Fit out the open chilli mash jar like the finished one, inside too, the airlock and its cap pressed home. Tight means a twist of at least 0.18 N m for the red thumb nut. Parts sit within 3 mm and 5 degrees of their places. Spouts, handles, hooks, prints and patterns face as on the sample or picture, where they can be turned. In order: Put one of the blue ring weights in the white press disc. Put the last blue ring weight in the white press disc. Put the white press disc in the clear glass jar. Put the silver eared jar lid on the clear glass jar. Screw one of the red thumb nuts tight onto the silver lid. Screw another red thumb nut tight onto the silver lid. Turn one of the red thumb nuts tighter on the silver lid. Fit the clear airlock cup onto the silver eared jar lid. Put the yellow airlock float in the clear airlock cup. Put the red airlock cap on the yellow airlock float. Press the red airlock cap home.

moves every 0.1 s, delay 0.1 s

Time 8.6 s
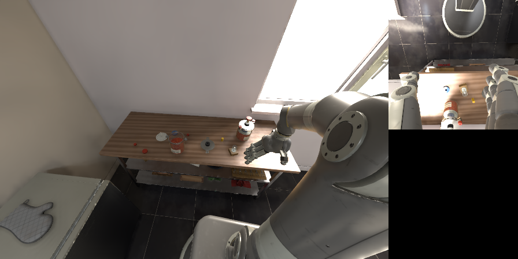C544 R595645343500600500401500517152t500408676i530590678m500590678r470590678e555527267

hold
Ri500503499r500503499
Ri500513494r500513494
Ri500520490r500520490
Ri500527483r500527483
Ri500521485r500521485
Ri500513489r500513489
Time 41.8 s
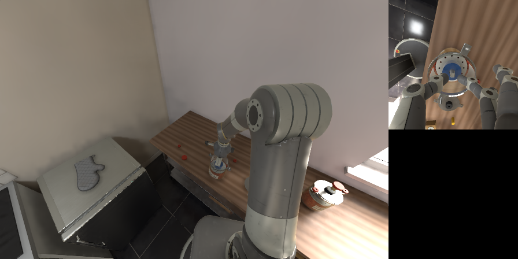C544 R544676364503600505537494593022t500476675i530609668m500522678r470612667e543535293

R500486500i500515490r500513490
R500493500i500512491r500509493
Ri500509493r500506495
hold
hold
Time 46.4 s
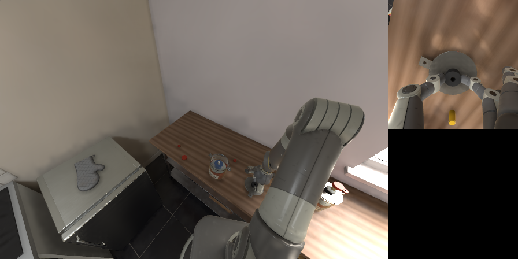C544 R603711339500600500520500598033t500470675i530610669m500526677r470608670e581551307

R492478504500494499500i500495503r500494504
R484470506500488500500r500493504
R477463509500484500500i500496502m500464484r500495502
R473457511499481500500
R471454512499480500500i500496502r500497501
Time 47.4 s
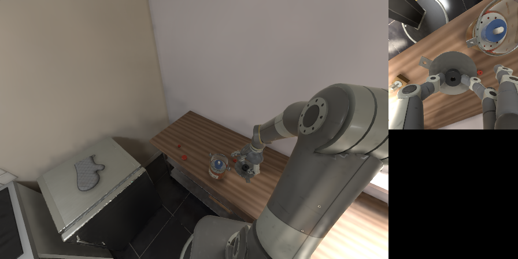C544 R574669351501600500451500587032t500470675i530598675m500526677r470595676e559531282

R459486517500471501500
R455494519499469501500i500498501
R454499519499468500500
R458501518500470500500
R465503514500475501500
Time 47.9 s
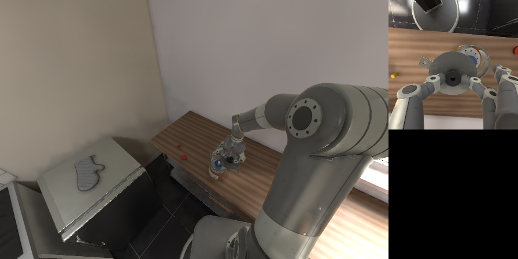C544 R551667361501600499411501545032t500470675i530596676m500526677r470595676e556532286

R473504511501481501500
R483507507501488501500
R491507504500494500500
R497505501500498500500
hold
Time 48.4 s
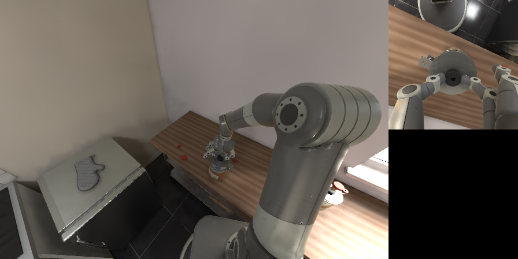C544 R544670363500600500405501530032t500470675i530596676m500526677r470595676e555535291

hold
hold
hold
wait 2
R500500500500501501500
R500502500501502502500
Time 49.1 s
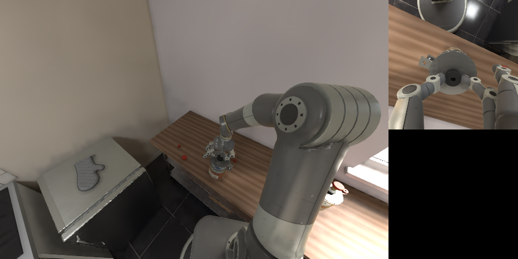C544 R544670364499600500405499531032t500470675i530596676m500526677r470595676e555535291

R500503500501502502500
R500503500
R500504500
R500505500
R500505500
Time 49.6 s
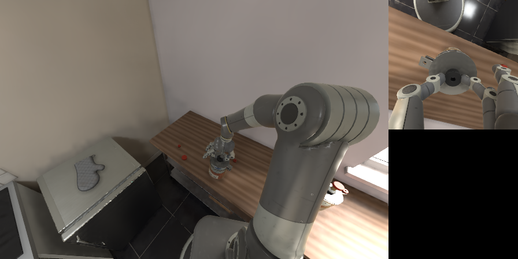C544 R544673364498600501405498532032t500470675i530596676m500526677r470595676e556535292

R500504500
R500504500
R500504499
R500504499
R500504500
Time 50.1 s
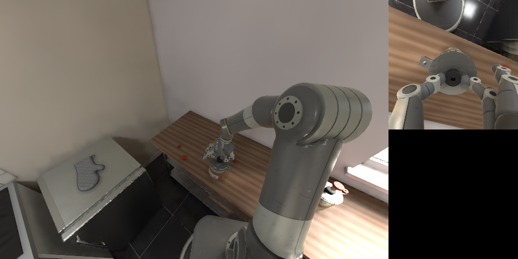C544 R544676364498600501405498532033t500470675i530596676m500526677r470595676e556536294

R500503500
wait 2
Rt500518494m500472489
Rt500506498m500490497
R500499500t500499500m500501500
R500497500t500498500m500502500
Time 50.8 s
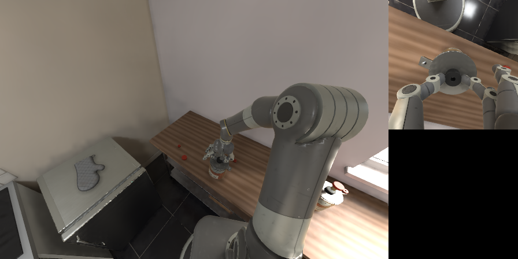C544 R544676364498600501405498532036t500469675i530596676m500528678r470595676e556536295

R500491500t500497500m500502500
R499484501500499500500t500496500m500503500
R493482505500496500500t500493500i500514492m500508500r500514493
R485484512500492500500i500517490r500520489
R474491521499487500500i500516490r500519488
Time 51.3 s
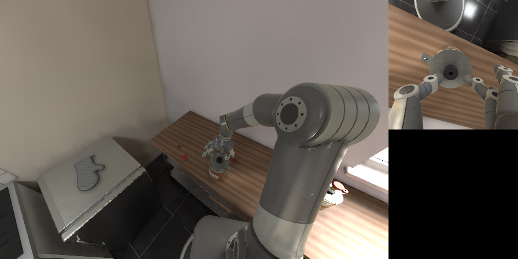C544 R540669366498600501403498526049t500463675i530607670m500535678r470607670e555535292

R465499529499482499500i500515489r500515489
R460507533500479499500i500512490r500511491
R457513535501478500500i500509493
R457519534501478500500i500505496r500504497
R459524533500478500500
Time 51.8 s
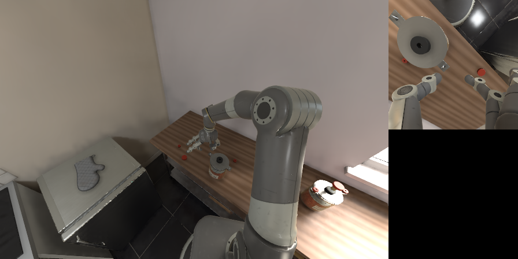C544 R516675386499600499402499482053t500461675i530625657m500537678r470625657e550546311

R460528533501478500500
R460529533501479500500i500501499
R460528532501479500500
R460529532502479501500
R461529533502479501500
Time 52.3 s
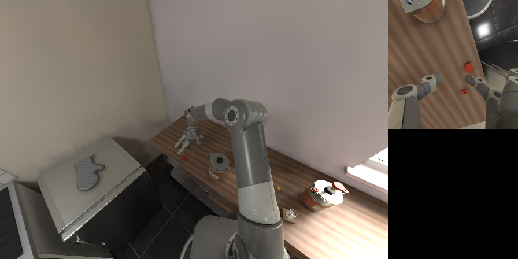C544 R494691404500600499417499444053t500461675i530623659m500537678r470625657e540569331

R461528532501479500500
R461528531501480500500
R463527530502481500500
R469523526502483500500
R475518521502486501500
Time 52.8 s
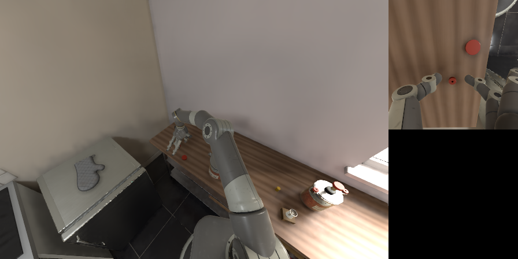C544 R475704418501600499440499420053t500461675i530623659m500537678r470624657e523598341

R484515514501491501500
R492512507501496500500
R498507503
R499502501
hold
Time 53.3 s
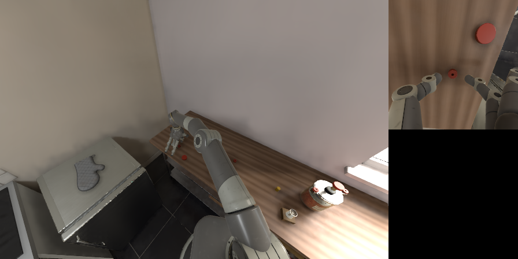C544 R470710422500600500447500415053t500461675i530623659m500537678r470624657e518609342

hold
hold
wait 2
R501506501t500506500m500493500
R501512501t500511500m500488500
R500513500t500511500m500488500
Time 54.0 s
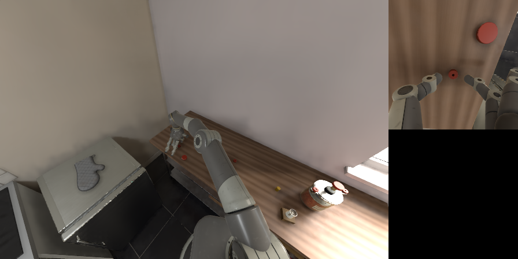C544 R470712422500600500447500415043t500465675i530623659m500532678r470624657e517611342

R500509500t500511500m500488500
Rt500511500m500490500
R501501500t500505501m500495500
Rt500499501m500499500
R500500500t500502499i500501499m500493497r500499501
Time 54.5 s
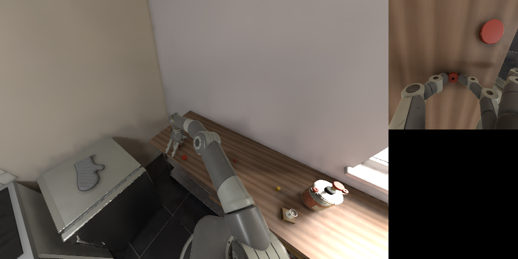C544 R471715422500600500447500415022t500475676i530623659m500521679r470624657e517612342

Rt500506497i500497503m500487495r500495504
Rt500510496i500493506m500484494r500491507
R500499500i500491507r500492506
R501493499t500510497i500491507m500485495r500492506
R504487498i500493505r500492505
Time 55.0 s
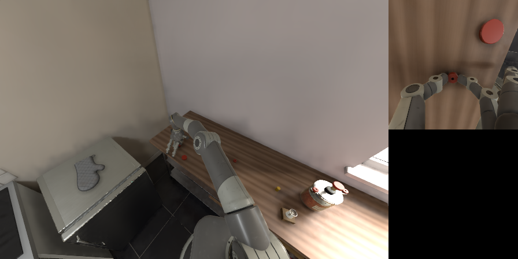C544 R471714422500600500447500415019t500476675i530614666m500519677r470615665e518611342

R512483491i500493504r500492505
R521481484r500492505
R529476478i500494503r500492505
R533473473i500492504r500492505
R537471471i500492505r500492504
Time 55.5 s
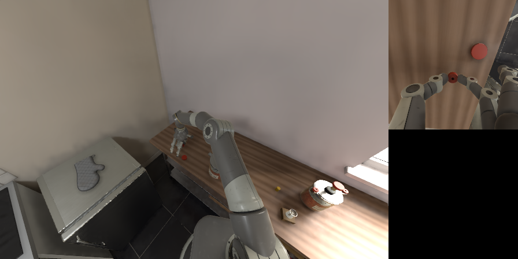C544 R483702413500600501447501415019t500476675i530603672m500519678r470602673e531587339

R540470470i500492504
R540469469e536455478
R540468469i500498501r500497501
R541468469i500498500
R540468469
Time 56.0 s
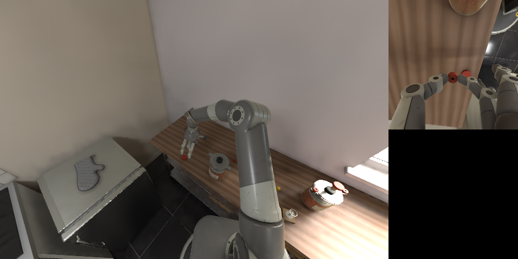C544 R508683394500600501447501415019t500477675i530595676m500519678r470595676e550561326

R540468469
R540469470
R536472472
R532476476
R524483482
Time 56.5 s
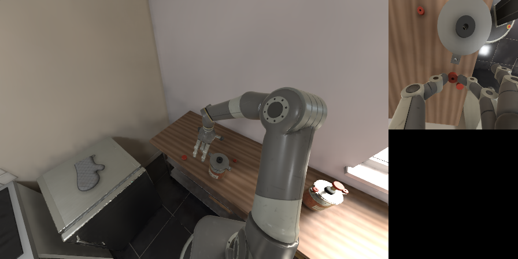C544 R527668379500600501447501415019t500477675i530594676m500519678r470595676e561544306

R516489489
R508495496
R502498499
hold
hold
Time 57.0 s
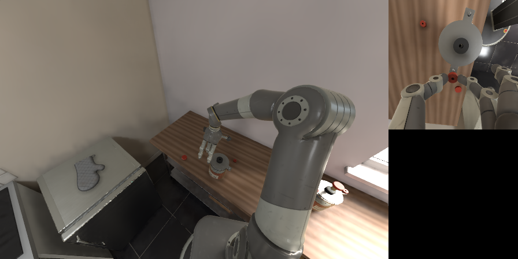C544 R530666377500600500447500415019t500477675i530594676m500519678r470595676e562541301

hold
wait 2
R500504500t500508497m500486495
R500509499t500507498m500489496
R500513499t500506498m500491497
R500514500t500505498m500492497
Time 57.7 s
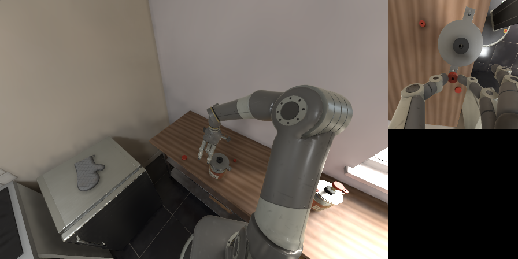C544 R530670377500600500447500415020t500476675i530594676m500519678r470595676e562542303

R500513500t500504499i500501500m500493498
R500511500i500502500r500502499
R500509500t500504499i500503499m500494498r500503499
R500507500i500504498r500504498
R500504500t500504499i500504498r500505498
